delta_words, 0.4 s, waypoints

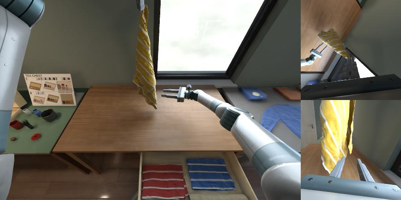R 108 609 680, -92 20 33, 34 0 94, 48. L -42 59 630, 0 79 62, -65 -47 60, 2. Base. Head 0 45. Camera 1578, 0 71 70, 100 0 0

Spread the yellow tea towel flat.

R left 1 tipaway 0 L right 1 cw 1 tipleft 1 open 3 B500500500 E500499
